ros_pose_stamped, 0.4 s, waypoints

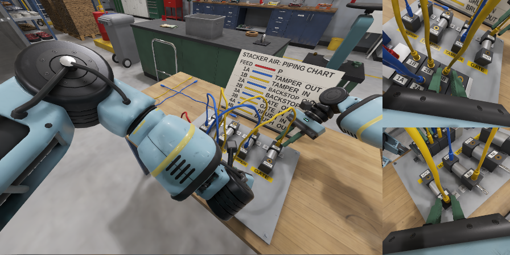R 540 -360 62, -24 62 -75, 93 36 0, 22. L 421 -130 62, 62 -29 -73, -42 -91 0, 22. Base. Head 0 46. Camera 198 0 493, 69 0 -72, 0 -100 0
right_pose: {position: {x: 0.5398, y: -0.3597, z: 0.0622}, orientation: {x: -0.529, y: -0.771, z: -0.198, w: 0.294}}
right_gripper: {position: 0.0224}
left_pose: {position: {x: 0.4213, y: -0.1297, z: 0.0620}, orientation: {x: 0.910, y: -0.198, z: 0.357, w: 0.080}}
left_gripper: {position: 0.0223}
base: {forward: 0.0000, left: 0.0000, turn_left: 0.000}
head: {pan: 0.000, tilt: 0.804}

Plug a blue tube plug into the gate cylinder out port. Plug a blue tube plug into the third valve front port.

right_pose: {position: {x: 0.5453, y: -0.3962, z: 0.1021}, orientation: {x: -0.550, y: -0.770, z: -0.187, w: 0.263}}
left_pose: {position: {x: 0.3895, y: -0.0880, z: 0.0874}, orientation: {x: 0.916, y: -0.239, z: 0.313, w: 0.082}}
